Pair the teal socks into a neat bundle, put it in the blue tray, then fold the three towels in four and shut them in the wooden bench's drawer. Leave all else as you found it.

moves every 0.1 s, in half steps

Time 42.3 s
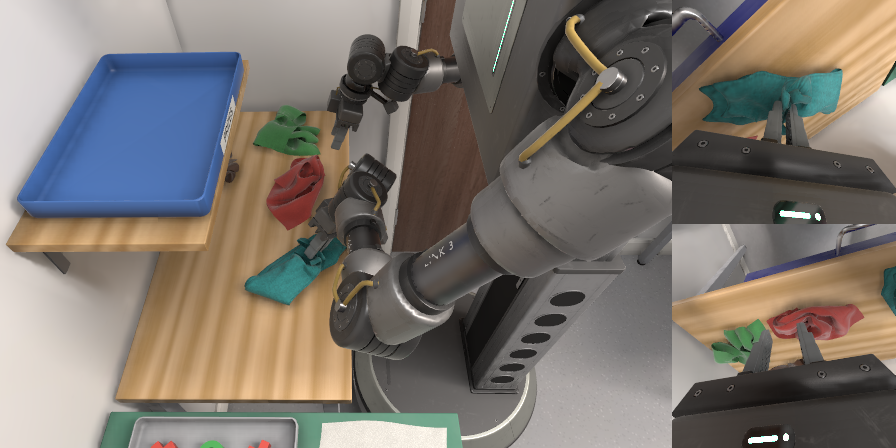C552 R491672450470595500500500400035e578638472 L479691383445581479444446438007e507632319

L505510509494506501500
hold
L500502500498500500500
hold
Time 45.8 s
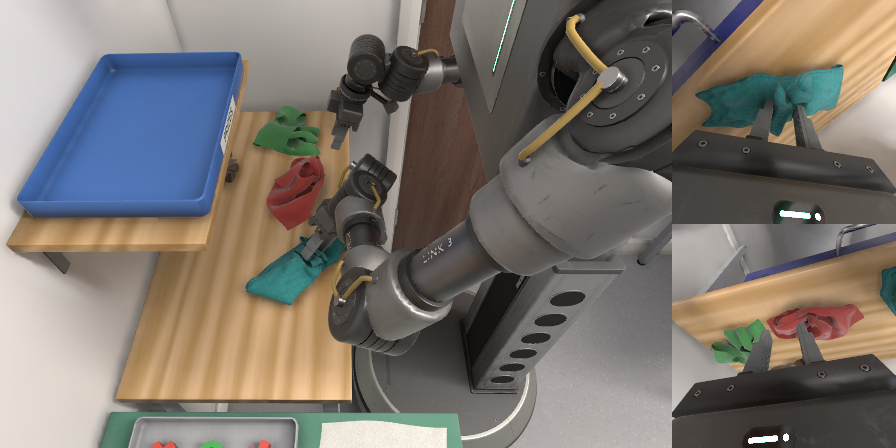C552 R491672450470595500500500400035e578638472 L478691383444580478443444440029e507631320

L493492491500500500510
L493494491
L493494493500500500509
L495494495
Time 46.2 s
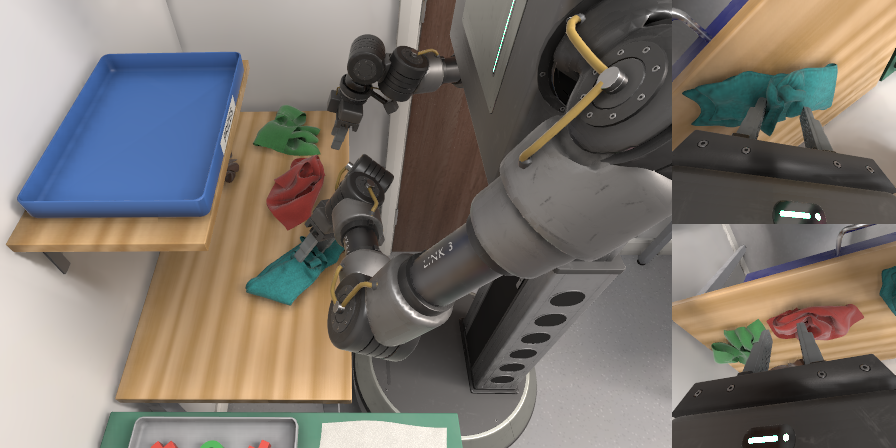C552 R491672450470595500500500400035e578638472 L477690381445580478443444440048e507631318

L496496497
hold
hold
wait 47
L500500500503502492503
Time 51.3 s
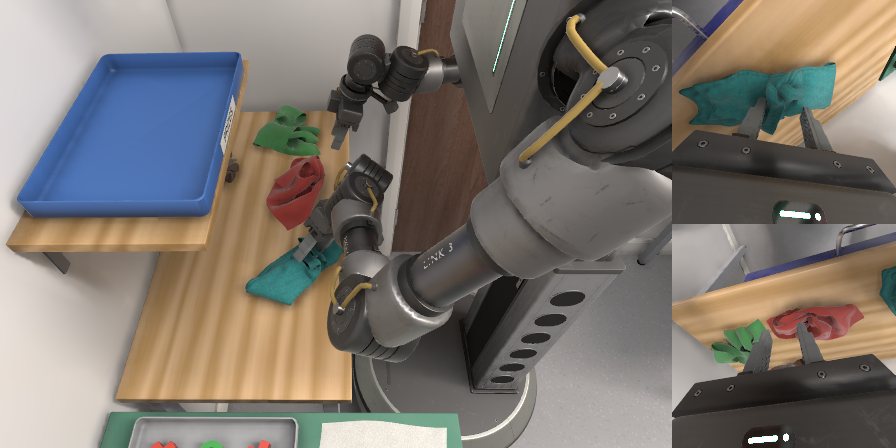C552 R491672450470595500500500400035e578638472 L476689381445581478442445440048e506631318

L500502500508504483505
L502504500511504475500
L502504502514504472500
L502504502514506470500
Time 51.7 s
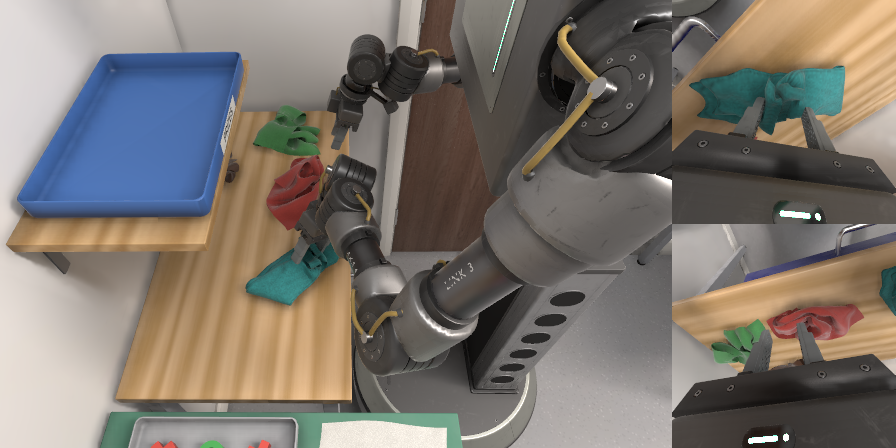C552 R491672450470595500500500400035e578638472 L476690381461591487432462438053e515636315

L500506502516506468505
L500506502516504470500
L500508500514504472500
L500508502511504475500
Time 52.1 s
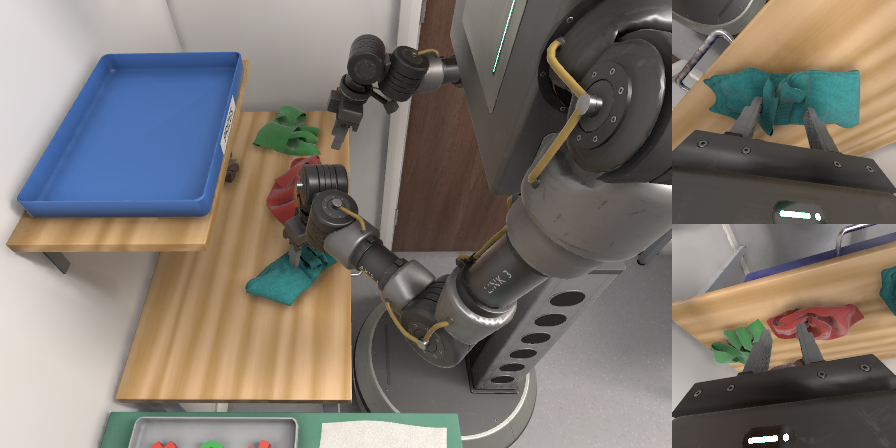C552 R491672450470595500500500400035e578638472 L477691382480598498424483437058e532641322

L500508502509502481500
L502506502506502489500
L504506503503502496503
L506506503500500500500
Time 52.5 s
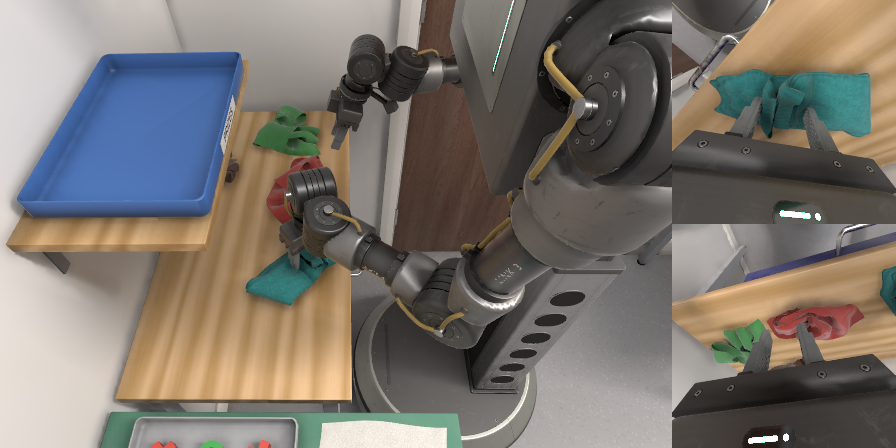C552 R491672450470595500500500400035e578638472 L477693383490599503422494438060e537642329

L507504505
L511502510
L515502512
L520500515
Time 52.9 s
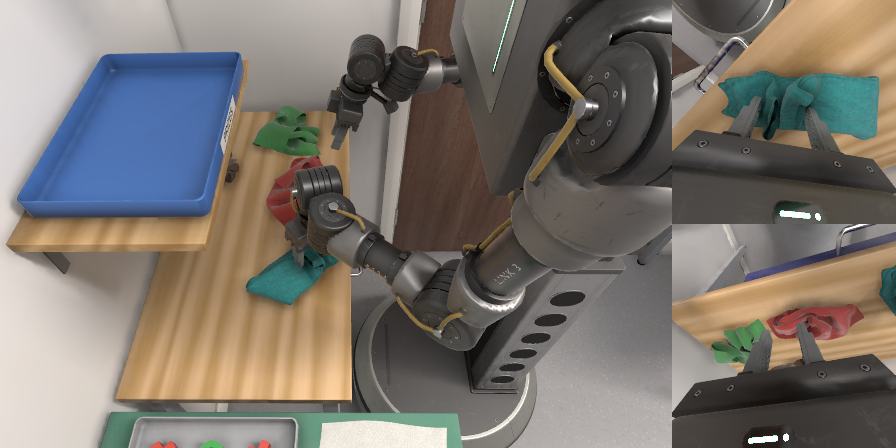C552 R491672450470595500500500400035e578638472 L480694385489599502422493438061e537642329

L526500520
L529500524
L531502524
L533502525
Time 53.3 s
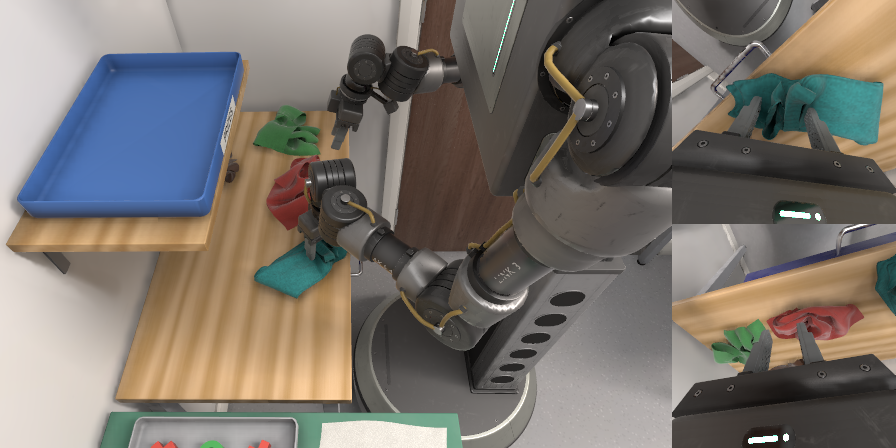C552 R491672450470595500500500400035e578638472 L485694389489599502422493438061e538642329

L535500527
L533500525
L531500524
L526500520
